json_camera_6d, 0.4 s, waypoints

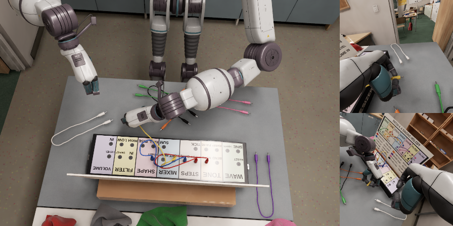R -279 -99 1057, -4 43 90, 39 84 -38, 6, tips 24 39 134, 26 78 135, 9 54 93. L -148 24 1254, -19 12 97, 91 -36 22, 0, tips 24 -41 133, 27 -69 135, 9 -55 82. Base. Camera 1194, 3 -43 -90
{"right": {"position": [-0.279, -0.099, 1.057], "rotation": [0.920, -0.338, 0.198, 0.390, 0.837, -0.383], "gripper": 0.006, "thumb": [0.024, 0.039, 0.134], "index": [0.026, 0.078, 0.135], "middle": [0.009, 0.054, 0.093]}, "left": {"position": [-0.148, 0.024, 1.254], "rotation": [-0.373, -0.927, 0.044, 0.908, -0.355, 0.223], "gripper": 0.000, "thumb": [0.024, -0.041, 0.133], "index": [0.027, -0.069, 0.135], "middle": [0.009, -0.055, 0.082]}, "base": [0.000, 0.000, 0.000]}

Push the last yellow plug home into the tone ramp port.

{"right": {"position": [-0.279, -0.099, 1.058], "rotation": [0.920, -0.338, 0.197, 0.390, 0.838, -0.383], "gripper": 0.007, "thumb": [0.024, 0.038, 0.134], "index": [0.026, 0.078, 0.135], "middle": [0.009, 0.054, 0.093]}, "left": {"position": [-0.141, 0.020, 1.238], "rotation": [-0.344, -0.936, 0.077, 0.923, -0.322, 0.210], "gripper": 0.000, "thumb": [0.025, -0.045, 0.132], "index": [0.028, -0.065, 0.133], "middle": [0.009, -0.055, 0.081]}, "base": [0.000, 0.000, 0.000]}
